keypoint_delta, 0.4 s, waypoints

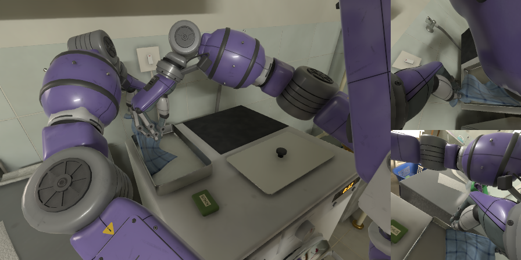R -105 226 388, 1 100 0, -86 1 -50, 0, tips 13 41 124, 21 49 125, 4 50 125, -13 51 122. L -192 226 525, -26 95 16, -53 0 -85, 0, tips 14 -38 126, 21 -50 126, 4 -48 126, -12 -47 122. Base. Camera 376, -3 49 87, 100 5 0

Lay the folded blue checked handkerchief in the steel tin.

R494523493485495556452493540t501485500i502519502m499516501r500514500 Lt501488496i499507498m501503498r500500500
